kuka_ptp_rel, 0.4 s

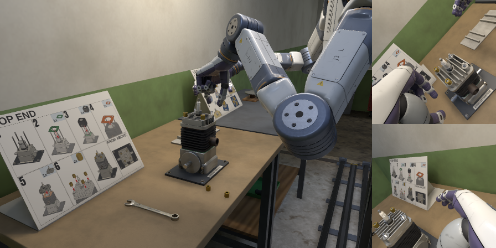R joints 8 52 -23 112 85 -37 29, 490 -161 251, -7 82 -57, 100 9 0, 96, tips 15 -20 119, 21 114 120, 4 115 121, -13 115 117, -28 112 97. L joints 25 35 -36 134 34 -91 27, 432 110 272, 0 0 -100, -87 50 0, 13, tips 15 -27 124, 15 -66 125, 6 -44 75, -10 -40 66, -21 -39 59. Torso joints 901. Base. Camera 269 975 469, 26 -92 -29, -96 -28 0

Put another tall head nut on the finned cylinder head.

R: PTP_REL {A1 0.07, A2 -0.05, A3 -0.02, A4 -0.15, A5 0.12, A6 -0.05, A7 -0.13}
L: PTP_REL {A1 -0.48, A2 6.87, A3 2.89, A4 -1.44, A5 15.68, A6 8.02, A7 -16.81}
L: GRIP(12.5)
